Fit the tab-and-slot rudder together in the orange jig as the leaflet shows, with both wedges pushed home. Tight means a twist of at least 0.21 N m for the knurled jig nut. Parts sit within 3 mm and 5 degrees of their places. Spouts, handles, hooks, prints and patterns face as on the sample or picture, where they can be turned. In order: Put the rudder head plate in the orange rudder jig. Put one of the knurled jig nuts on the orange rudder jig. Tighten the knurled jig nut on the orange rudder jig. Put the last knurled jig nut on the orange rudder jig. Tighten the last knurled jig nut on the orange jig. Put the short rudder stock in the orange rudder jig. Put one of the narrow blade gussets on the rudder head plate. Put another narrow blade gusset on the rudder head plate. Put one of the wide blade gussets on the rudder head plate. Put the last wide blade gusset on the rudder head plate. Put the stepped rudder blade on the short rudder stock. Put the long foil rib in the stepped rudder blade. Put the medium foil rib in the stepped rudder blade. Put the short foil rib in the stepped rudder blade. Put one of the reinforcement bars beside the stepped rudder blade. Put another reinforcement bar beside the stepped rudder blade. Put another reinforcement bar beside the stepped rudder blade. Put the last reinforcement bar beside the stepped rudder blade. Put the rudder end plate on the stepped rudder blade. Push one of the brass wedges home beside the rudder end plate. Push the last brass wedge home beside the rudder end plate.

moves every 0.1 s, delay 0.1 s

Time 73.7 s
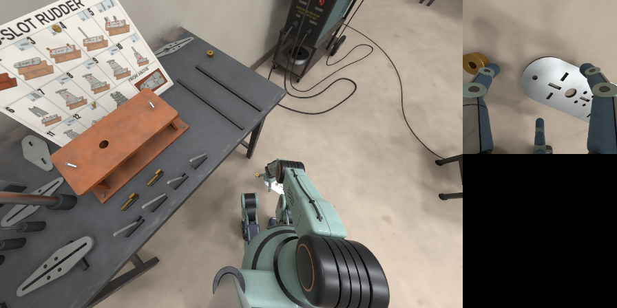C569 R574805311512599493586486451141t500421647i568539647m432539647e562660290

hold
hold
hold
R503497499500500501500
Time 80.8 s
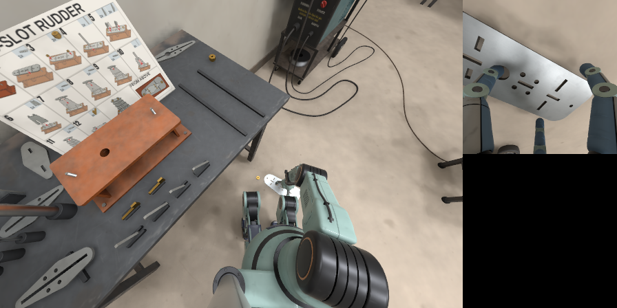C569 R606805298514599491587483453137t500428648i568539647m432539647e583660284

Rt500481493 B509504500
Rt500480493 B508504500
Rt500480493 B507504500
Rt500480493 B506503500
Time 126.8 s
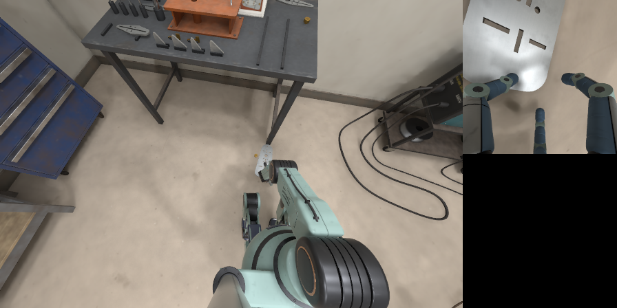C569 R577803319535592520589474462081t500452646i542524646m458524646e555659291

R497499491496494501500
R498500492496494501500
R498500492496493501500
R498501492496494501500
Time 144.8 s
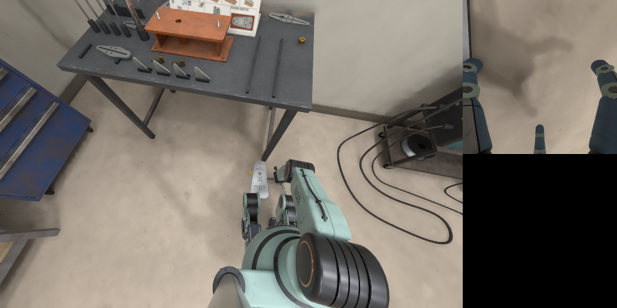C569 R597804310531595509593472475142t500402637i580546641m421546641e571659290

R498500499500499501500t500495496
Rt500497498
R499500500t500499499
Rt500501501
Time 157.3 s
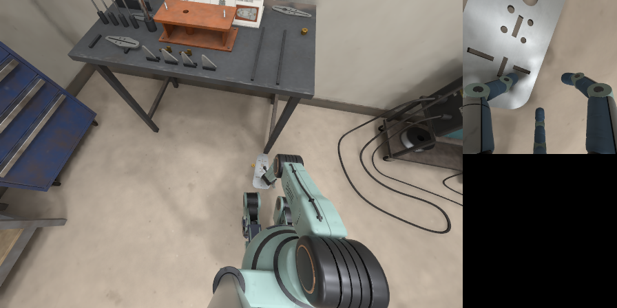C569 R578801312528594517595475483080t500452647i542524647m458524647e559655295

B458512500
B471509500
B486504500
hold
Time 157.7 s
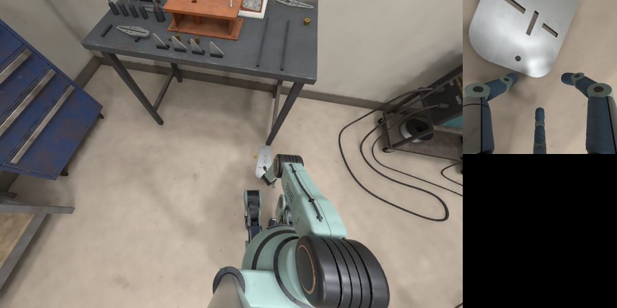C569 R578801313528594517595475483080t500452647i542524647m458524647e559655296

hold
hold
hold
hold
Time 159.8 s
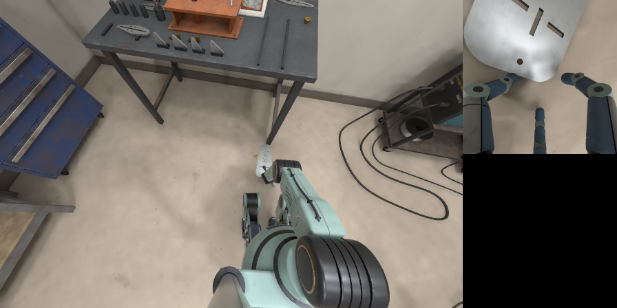C569 R578805314528595516595475483080t500452647i542524647m458524647e559660291

R502500511
R502499515501500500500
R503498517
R504497521t500497501
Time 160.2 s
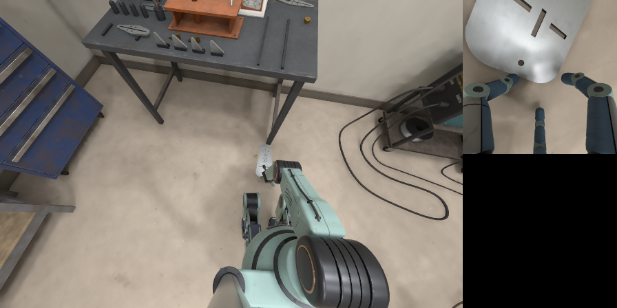C569 R578806316527595515596475486079t500454646i542524647m458524647e559660290

R504495523
R505493526t500496501
R506490527505504498500t500496501
R507486528t500496501
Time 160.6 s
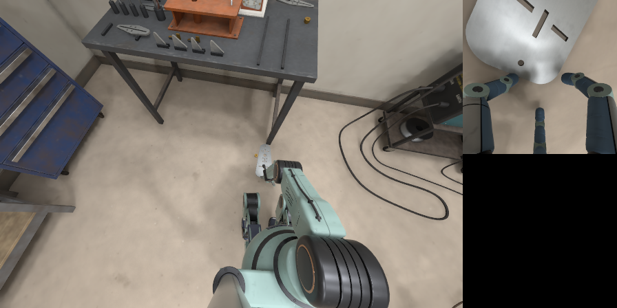C569 R578805316525596513597476490081t500451646i542524647m458524647e560660290

R506481527t500500501
R505477527t500506500
R505475527t500510500
R500482502
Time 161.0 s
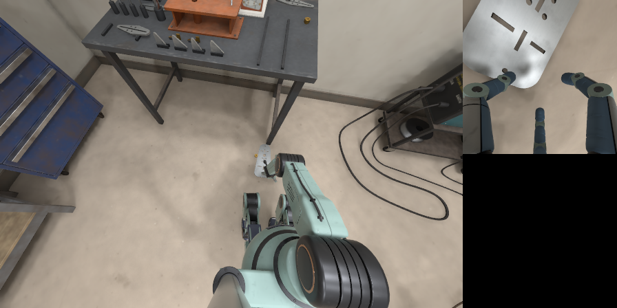C569 R580798323527595516596475489082t500449647i542524647m458524647e560654296

R500480503
R499483501
R500490500
R500496500
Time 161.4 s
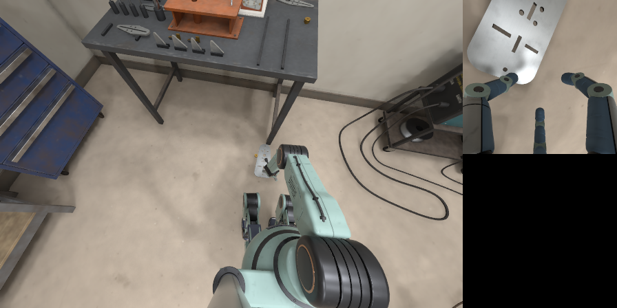C569 R579790324527595517596475485081t500451647i542524647m458524647e561645302

hold
hold
R497505495500501500500
R495510490500502500500
R493512486500502499500
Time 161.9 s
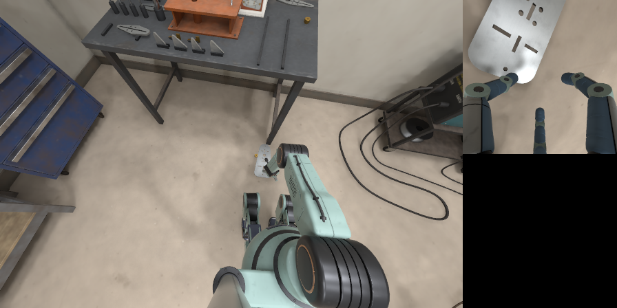C569 R579791324528595517595475484081t500451647i542524647m458524647e560645302

R493512486500502499500
R492513484500502500500
R493513486500502500500
R494514488500502500500
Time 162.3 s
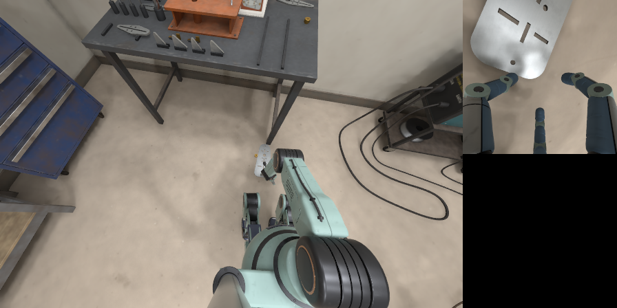C569 R576796317529594516595474481081t500452647i542524647m458524647e558650299

R496514492
R498513496
R499512499
R500510502
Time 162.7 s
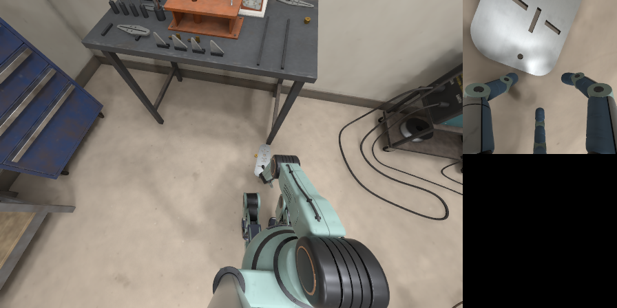C569 R574802313529594515594474479081t500452647i542524647m458524647e556656294

R500507504
hold
R500501501
hold
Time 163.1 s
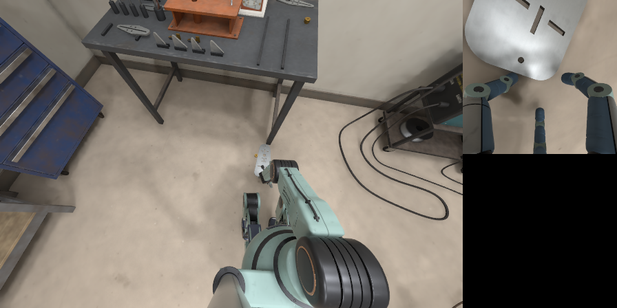C569 R574805314529594515594474479081t500451647i542524647m458524647e556660291

hold
R501500502
R501500505
R501501507500501500500
R502500510501502500500
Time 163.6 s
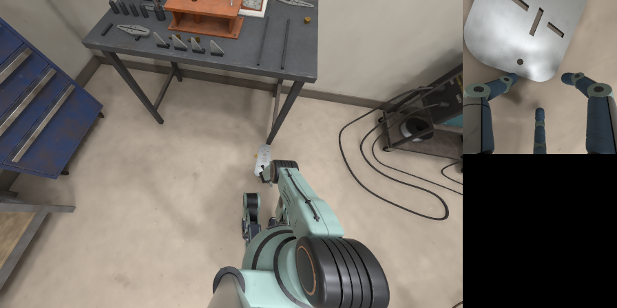C569 R574805315529594515594474479080t500452647i542524647m458524647e556660291

R503499514502504500500t500499500
R504498518502505500500t500498500
R505497520503506499500
R505496522t500496501
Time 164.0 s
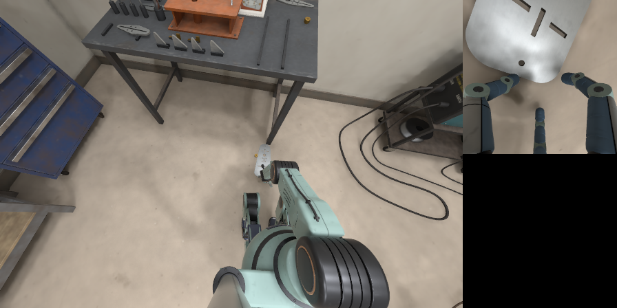C569 R574806316527596513595476479079t500454646i542524647m458524647e557660290

R504496523505506498500
Rt500493502
hold
Rt500490502
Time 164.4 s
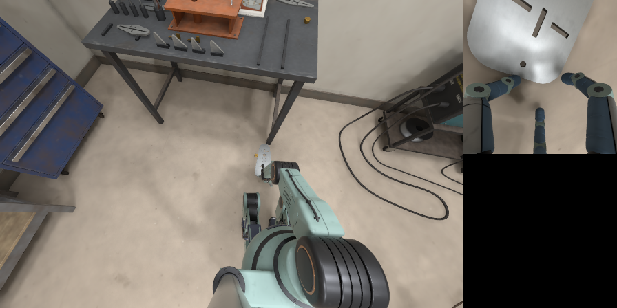C569 R574806316527596511595476480077t500457645i542524647m458524647e557661290

Rt500489502
R504496522t500489502
Rt500488502
Rt500488502
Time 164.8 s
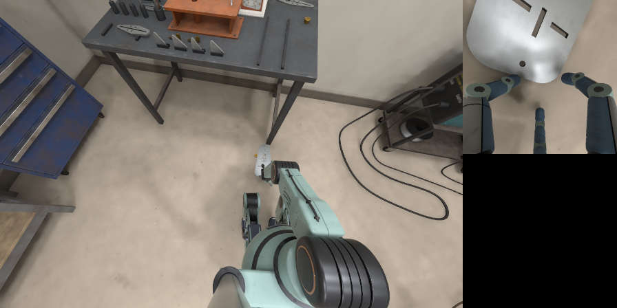C569 R574806316526596511595476480078t500456646i542524647m458524647e557661290

Rt500487501
R505495523506508498500t500487501
R506493525t500487501
R507490526
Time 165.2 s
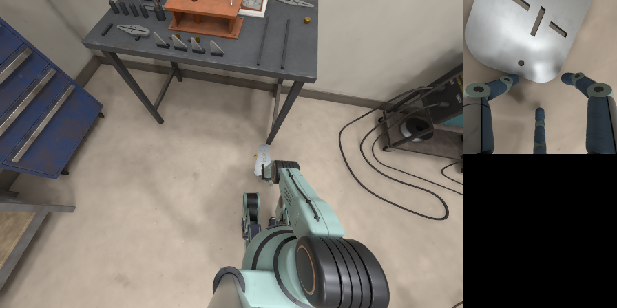C569 R575806316526596511595477481080t500452646i542524647m458524647e557660290

R507488527507507497500
R506487527
R505486527t500501500
R505488526t500507500
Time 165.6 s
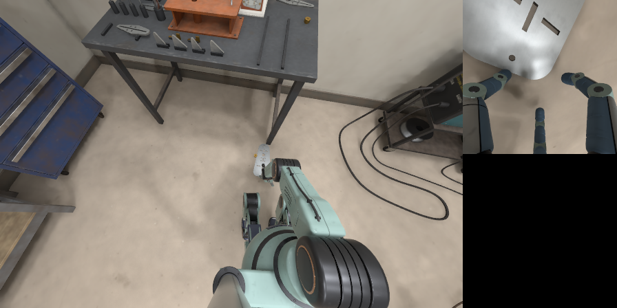C569 R576804316527596511595475483089t500438647i542524647m458524647e558658292

Rt500509500
Rt500509500
R500501501501502500500
Rt500504499
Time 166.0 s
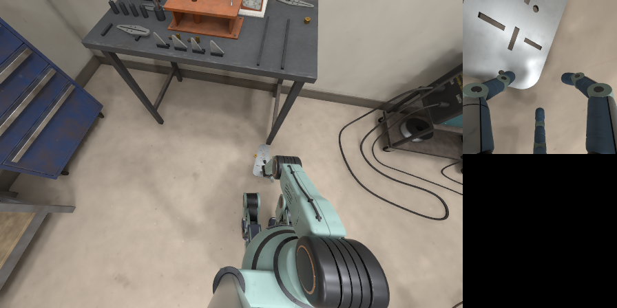C569 R577800323529595514594475475083t500448647i542524647m458524647e558656294

hold
hold
R499500496
R497500492501499500500
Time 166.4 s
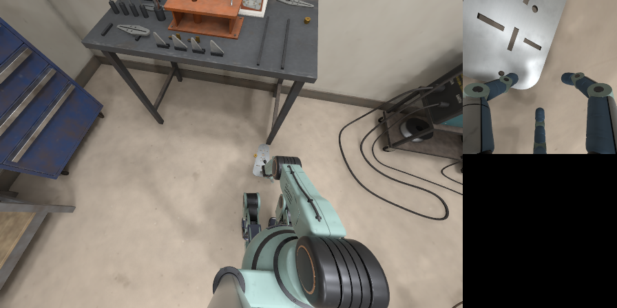C569 R577801323529595515593476474081t500452646i542524647m458524647e558656294

R495500489501498500500
R494500487501498500500
R495500488500498500500
R496500490500498500500
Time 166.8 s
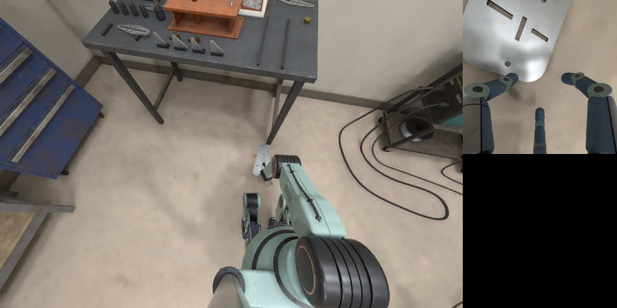C569 R575801318528594517594476476081t500452646i542524647m458524647e557655295

R497500493
hold
hold
hold
B503500500
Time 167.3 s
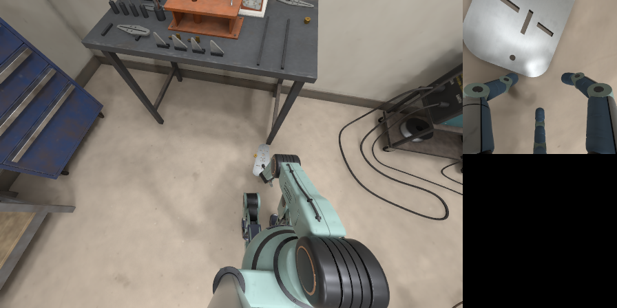C569 R574801316528594517594476478081t500452646i542524647m458524647e556655295

B513499500
B528498500
R500501500500500500500 B542498500
B552498500
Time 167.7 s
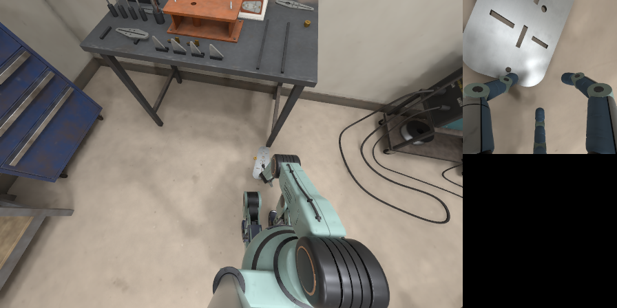C569 R574801316528594517594476478081t500452646i542524647m458524647e556655293

B555498501
B554497501
B545498500
B533498500
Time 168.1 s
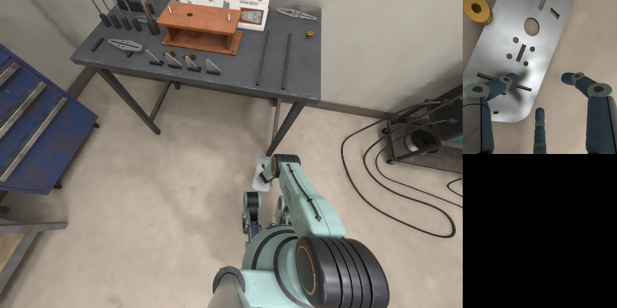C569 R574801315528594517594476478081t500452646i542524647m458524647e556655292

B517499500
hold
hold
hold
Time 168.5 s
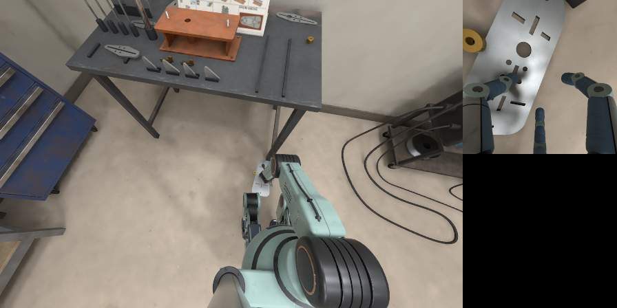C569 R574801315528594517594476478081t500452646i542524647m458524647e556655295

hold
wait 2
R500503500
R501505500
R501506500
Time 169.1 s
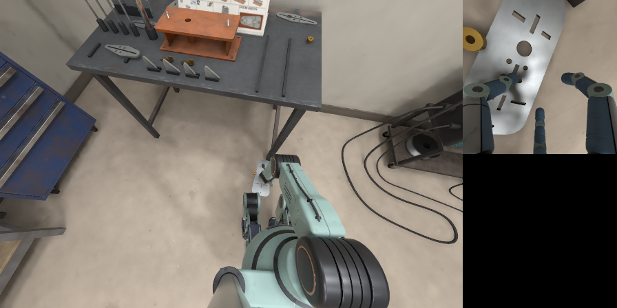C569 R574801316528594517594476478081t500452646i542524647m458524647e556655295

R501505501
R500505500
R500504500
R500504500
